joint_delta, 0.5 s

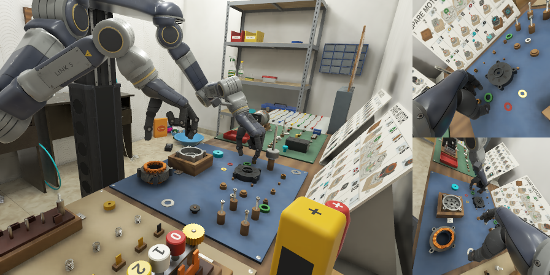R joints 66 44 -71 117 64 -87 -20, 407 -162 154, 0 0 -100, 58 81 0, 86, tips 15 -4 124, 24 97 126, 6 98 126, -10 40 66, -22 39 60. L joints 46 39 -82 97 19 -69 34, 513 116 39, 0 0 -100, -98 18 0, 23, tips 15 -20 124, 15 -73 125, 6 -43 75, -10 -40 66, -22 -39 59. Torso joints 619. Base. Camera 764 -585 332, -49 82 -32, 85 53 6

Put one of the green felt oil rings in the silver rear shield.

R501499499500499501499499i500500500m500500500r500500500l501500499 L507482475471479540505501t500500500i500500500m500500500r500500500l500500500 B500500500
